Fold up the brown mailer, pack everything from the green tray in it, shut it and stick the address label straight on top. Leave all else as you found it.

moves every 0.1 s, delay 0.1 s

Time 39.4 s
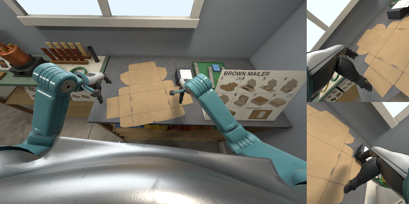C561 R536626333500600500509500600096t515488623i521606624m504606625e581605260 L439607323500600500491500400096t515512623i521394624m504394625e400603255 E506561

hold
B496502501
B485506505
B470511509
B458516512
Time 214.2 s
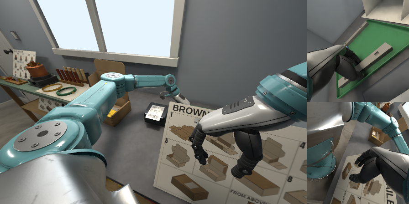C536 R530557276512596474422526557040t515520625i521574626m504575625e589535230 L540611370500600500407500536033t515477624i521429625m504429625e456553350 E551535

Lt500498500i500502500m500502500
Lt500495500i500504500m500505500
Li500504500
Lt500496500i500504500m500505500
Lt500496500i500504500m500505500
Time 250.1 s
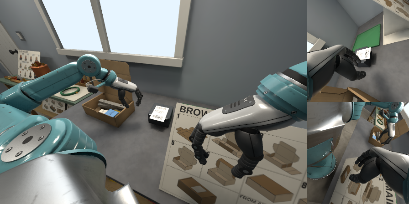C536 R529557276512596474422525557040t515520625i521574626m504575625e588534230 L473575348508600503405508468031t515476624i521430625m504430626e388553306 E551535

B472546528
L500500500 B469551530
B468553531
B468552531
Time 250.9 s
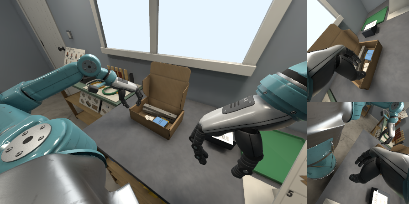C536 R530557276513596474422526557040t515520625i521574626m504575625e589534230 L473576348508600503406509468031t515476624i521430625m504430626e389553306 E551535

B490518511
B496508505
B499507504
B497517509
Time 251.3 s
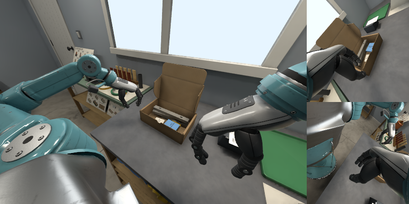C536 R529557276512596474422526557040t515520625i521574626m504575625e588534230 L473575348508600503405508468031t515476624i521430625m504430626e388553306 E551535

B494531517
B491543524
B489552529
B488557532
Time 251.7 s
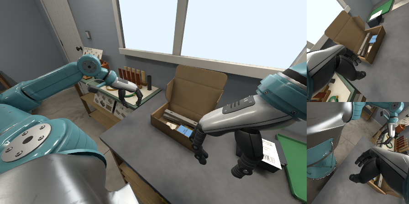C536 R529557276512596474422526557040t515520625i521574626m504575625e588534230 L473575348508600503405508468031t515476624i521430625m504430626e388553306 E551535

B487560533
B487560533
B487558532
B489552530
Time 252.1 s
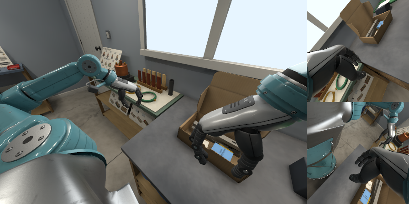C536 R529557276512596474422526557040t515520625i521574626m504575625e589534230 L473576348508600503405508468031t515476624i521430625m504430626e388553306 E551535

B491544525
B493533519
B496521512
B498509505
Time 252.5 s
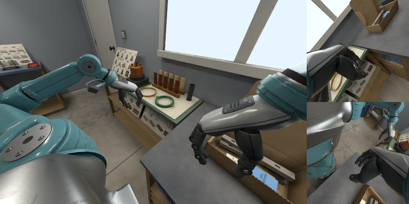C536 R530557276513596473422526557040t515520625i521574626m504575625e589534230 L473576348508600503405509468031t515476624i521430625m504430626e389553306 E551535

hold
hold
hold
hold
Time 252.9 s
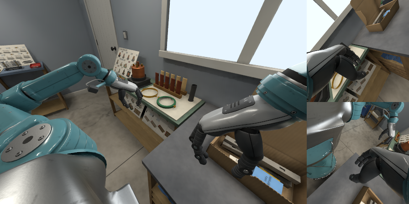C536 R529557276512596474422526557040t515520625i521574626m504575625e589534230 L473575348508600503405508468031t515476624i521430625m504430626e388553306 E551535

hold
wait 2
E486498
E458495
E423490
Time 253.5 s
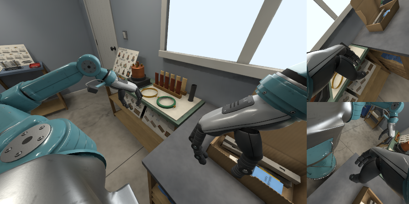C535 R528557277513596474421526555040t515520625i521574626m504575625e589534233 L470576347508600503406508466031t515476624i521430625m504430626e386553303 E550535

E393486
E374483
E370483
E381484
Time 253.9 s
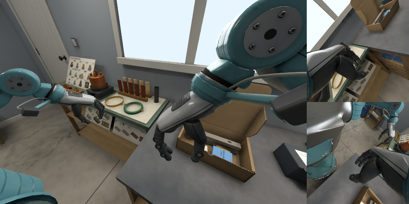C532 R505558285523596482404526514040t515520625i521574626m504575625e578536272 L421577323506600506431508428031t515476624i521430625m504430626e366554246 E523532

E406487
E442492
hold
hold
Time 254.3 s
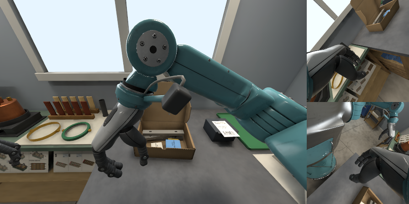C529 R483559283528596493406526477040t515520625i521574626m504575625e556537300 L392578287503600508464508407031t515476624i521430625m504430626e370555194 E501529

hold
hold
hold
hold
Rt500498500i500501500m500501500 L508502509499498495500t500502500i500498500m500498500
